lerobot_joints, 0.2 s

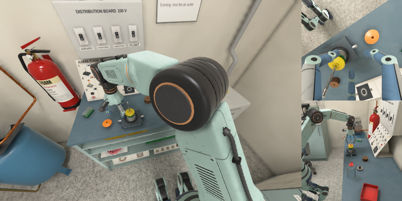R joints -35 24 78 -6 69 5, 448 304 119, -1 1 -100, 85 53 0, 68, tips 0 -42 147, 37 21 146, -36 21 147. Torso joints 161. Base. Head -11 46. Camera 60 194 573, 68 -14 -72, -20 -98 0
{"j1.pos": -34.5, "j2.pos": 24.0, "j3.pos": 77.7, "j4.pos": -6.1, "j5.pos": 69.1, "j6.pos": 4.5, "grip.pos": 48, "thumb_x.pos": 0.0, "thumb_y.pos": -41.9, "thumb_z.pos": 146.7, "index_x.pos": 36.6, "index_y.pos": 21.1, "index_z.pos": 146.3, "middle_x.pos": -36.1, "middle_y.pos": 20.7, "middle_z.pos": 146.7, "t1.pos": 161.2, "forward.pos": 0.0, "left.pos": 0.0, "turn_left.pos": 0.0, "pan.pos": -11.5, "tilt.pos": 45.9}

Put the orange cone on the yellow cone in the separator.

{"j1.pos": -38.4, "j2.pos": 29.0, "j3.pos": 72.2, "j4.pos": -6.8, "j5.pos": 70.0, "j6.pos": 4.5, "grip.pos": 48, "thumb_x.pos": 0.0, "thumb_y.pos": -42.5, "thumb_z.pos": 146.7, "index_x.pos": 37.0, "index_y.pos": 21.2, "index_z.pos": 146.3, "middle_x.pos": -36.2, "middle_y.pos": 20.7, "middle_z.pos": 146.7, "t1.pos": 161.2, "forward.pos": 0.0, "left.pos": 0.0, "turn_left.pos": 0.0, "pan.pos": -11.6, "tilt.pos": 45.9}
